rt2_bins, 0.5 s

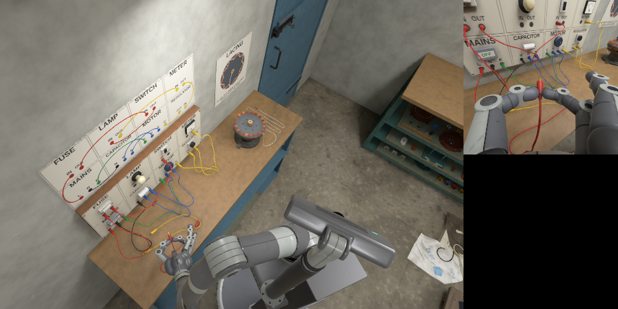R 308 446 1029, 94 0 -34, -1 -100 -1, 5, tips 0 -16 159, 30 94 176, 0 12 161, -30 106 171. Base. Camera -119 443 2381, 47 -26 -85, -38 -92 7

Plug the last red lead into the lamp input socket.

0 100 160 161 128 110 200 254 128 128 128 128 128 128 128 128 128 128 128 128 128 128 128
